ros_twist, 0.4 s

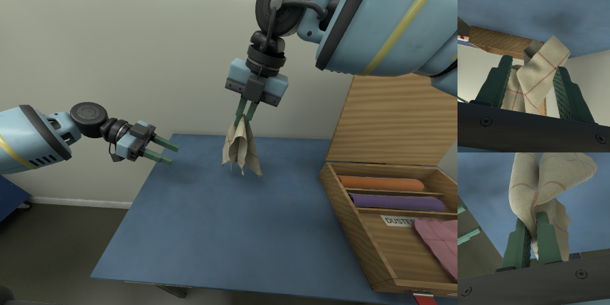R 534 4 257, 4 25 -97, -16 -95 -26, 9. L 523 205 145, 0 -87 -50, 100 1 0, 46. Base. Head 5 42. Camera 207 7 450, 74 6 -67, 9 -100 0

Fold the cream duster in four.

right_twist: {linear: {x: -0.002, y: 0.000, z: 0.000}, angular: {x: 0.00, y: 0.00, z: -0.57}}
right_gripper: {position: 0.005}
left_twist: {linear: {x: 0.009, y: -0.017, z: 0.005}, angular: {x: -0.16, y: -0.01, z: 0.00}}
left_gripper: {position: 0.039}
cmd_vel: {linear: {x: 0.000, y: 0.000}, angular: {z: 0.000}}
head: {pan: 0.00, tilt: 0.00}
